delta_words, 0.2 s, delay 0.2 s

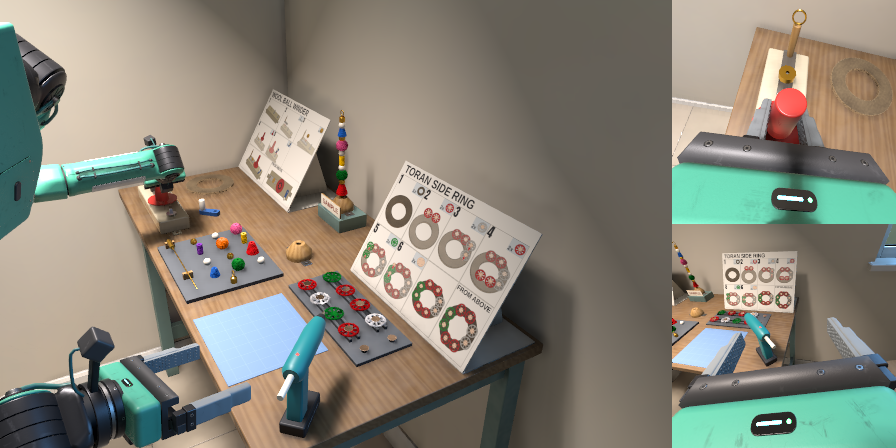R -152 478 526, 74 18 64, 67 -12 -73, 110. L -518 653 1507, -38 62 68, 87 -1 50, 34. Base. Camera 742, 0 46 89, 100 0 0

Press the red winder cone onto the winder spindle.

R up 1 away 2 tipaway 0 L left 1 down 5 tipnear 1 open 40 B500500500
